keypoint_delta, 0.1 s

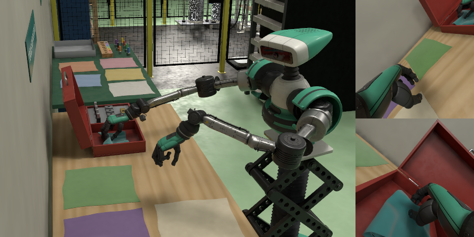R -308 916 1800, -37 92 -12, -87 -39 -31, 15, tips 15 31 123, 24 61 127, 7 61 124, -10 41 62, -22 40 55. L -21 795 1368, 0 100 1, 100 0 -1, 31, tips 15 -24 124, 24 -70 125, 6 -70 125, -10 -40 66, -21 -39 60. Base. Camera 951, 1 41 91, 100 -2 0

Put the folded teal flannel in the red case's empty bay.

R500500500520509507479490493t500490501i499513498m500512501r500500502l500499502 L500500500500500500500500500t500500500i500500500m500500500r500500500l500500500
